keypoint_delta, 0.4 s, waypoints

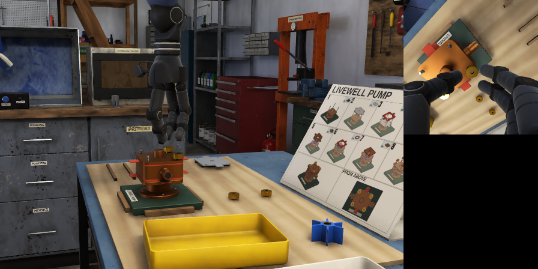R -77 173 1076, 1 100 0, 44 0 90, 27, tips 0 -26 176, 15 24 178, -15 24 178. Base. Camera 331, 0 16 99, 100 -1 0

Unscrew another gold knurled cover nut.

R500523500493500510504500492t500501500i500500500m500499500 B500500500
